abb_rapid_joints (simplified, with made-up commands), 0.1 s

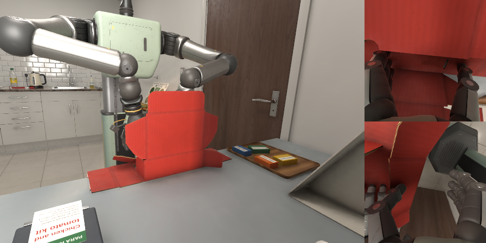R joints 76 30 -99 112 -70 -10 -32, 386 -58 871, -9 17 -98, -93 -36 3, 85, tips 0 -49 145, 23 54 147, 0 54 147, -23 54 147. L joints 71 27 -97 101 -68 -34 68, 504 79 841, 27 -5 -96, 1 100 -4, 126, tips 0 76 145, 23 -74 147, 0 -74 146, -23 -74 147. Torso joints 801. Base. Camera 1075 -290 1146, -83 50 -22, 51 86 3
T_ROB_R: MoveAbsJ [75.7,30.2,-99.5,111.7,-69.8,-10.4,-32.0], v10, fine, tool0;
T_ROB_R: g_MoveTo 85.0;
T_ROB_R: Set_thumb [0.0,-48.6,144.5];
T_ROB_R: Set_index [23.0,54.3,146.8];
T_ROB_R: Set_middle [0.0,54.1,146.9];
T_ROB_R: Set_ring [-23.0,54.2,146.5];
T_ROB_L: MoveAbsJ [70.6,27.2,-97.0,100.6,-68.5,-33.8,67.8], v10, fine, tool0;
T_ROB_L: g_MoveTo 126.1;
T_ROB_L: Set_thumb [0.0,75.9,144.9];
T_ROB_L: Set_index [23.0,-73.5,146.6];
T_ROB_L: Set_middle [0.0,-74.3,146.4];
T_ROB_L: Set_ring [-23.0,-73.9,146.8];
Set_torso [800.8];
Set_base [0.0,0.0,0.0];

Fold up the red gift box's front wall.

T_ROB_R: MoveAbsJ [74.6,32.9,-100.0,116.9,-68.0,-14.8,-32.9], v300, fine, tool0;
T_ROB_R: g_MoveTo 107.7;
T_ROB_R: Set_thumb [0.0,-71.9,142.6];
T_ROB_R: Set_index [23.0,54.5,146.8];
T_ROB_R: Set_middle [0.0,54.3,146.9];
T_ROB_R: Set_ring [-23.0,53.8,146.8];
T_ROB_L: MoveAbsJ [69.3,27.8,-97.9,99.9,-65.8,-34.2,65.2], v100, fine, tool0;
T_ROB_L: g_MoveTo 118.0;
T_ROB_L: Set_thumb [0.0,52.0,151.0];
T_ROB_L: Set_index [23.0,-43.1,153.1];
T_ROB_L: Set_middle [0.0,-74.3,146.5];
T_ROB_L: Set_ring [-23.0,-73.8,146.9];
Set_torso [798.7];
Set_base [0.1,0.0,0.0];
